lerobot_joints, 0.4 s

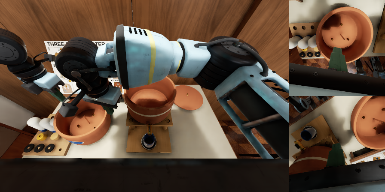R joints 120 -8 -85 91 -84 94 -66, 362 129 240, 1 0 -100, 26 97 0, 0. L joints 117 70 -82 118 96 -99 33, 421 345 241, 0 -1 -100, -27 -96 1, 0. Torso joints 432. Base. Head 0 51. Camera 177 0 556, 63 0 -78, 0 -100 0
{"right_j1.pos": 120.4, "right_j2.pos": -7.7, "right_j3.pos": -85.4, "right_j4.pos": 91.1, "right_j5.pos": -84.0, "right_j6.pos": 93.8, "right_j7.pos": -65.6, "right_grip.pos": 0, "left_j1.pos": 116.9, "left_j2.pos": 69.7, "left_j3.pos": -82.1, "left_j4.pos": 118.0, "left_j5.pos": 96.3, "left_j6.pos": -98.7, "left_j7.pos": 33.2, "left_grip.pos": 0, "t1.pos": 431.8, "forward.pos": 0.0, "left.pos": 0.0, "turn_left.pos": 0.0, "pan.pos": 0.1, "tilt.pos": 50.9}

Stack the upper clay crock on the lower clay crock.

{"right_j1.pos": 117.2, "right_j2.pos": -10.4, "right_j3.pos": -87.2, "right_j4.pos": 87.4, "right_j5.pos": -87.4, "right_j6.pos": 89.3, "right_j7.pos": -65.6, "right_grip.pos": 31, "left_j1.pos": 115.0, "left_j2.pos": 70.7, "left_j3.pos": -83.3, "left_j4.pos": 115.6, "left_j5.pos": 91.6, "left_j6.pos": -98.8, "left_j7.pos": 27.9, "left_grip.pos": 31, "t1.pos": 431.7, "forward.pos": -0.1, "left.pos": -0.1, "turn_left.pos": 0.0, "pan.pos": 0.1, "tilt.pos": 50.9}
